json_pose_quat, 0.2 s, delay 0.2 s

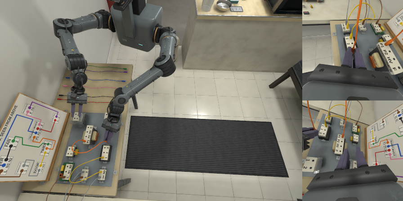R 740 -42 218, 76 9 -64, 46 -77 43, 23. L 790 149 108, 82 -1 -58, -2 -100 0, 10. Base. Camera 851 460 986, -40 -17 -90, -37 93 -1
{"right": {"position": [0.740, -0.042, 0.218], "rotation": [0.099, 0.848, 0.321, 0.410], "gripper": 0.023}, "left": {"position": [0.790, 0.149, 0.108], "rotation": [0.004, 0.888, -0.009, 0.460], "gripper": 0.010}, "base": [0.000, 0.000, 0.000]}

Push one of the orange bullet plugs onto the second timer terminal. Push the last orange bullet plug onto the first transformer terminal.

{"right": {"position": [0.740, -0.041, 0.218], "rotation": [0.099, 0.848, 0.320, 0.410]}, "left": {"position": [0.805, 0.149, 0.104], "rotation": [0.005, 0.884, -0.008, 0.467], "gripper": 0.000}}
